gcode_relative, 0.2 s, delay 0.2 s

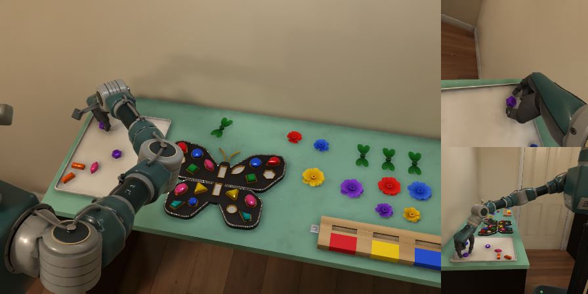R 602 227 800, 2 3 -100, 45 89 3, 19, tips 14 23 124, 15 71 125, 7 43 74, -10 40 66, -22 39 60. Base. Camera -218 -618 1967, 57 31 -76, 44 -90 -4

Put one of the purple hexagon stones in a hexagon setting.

G91 G1 X0.0 Y0.0 Z0.0 A0.0 B0.0 C0.0 S8.4
M100 (thumb) 0.0 1.5 0.2
M100 (index) 0.1 -3.7 0.1
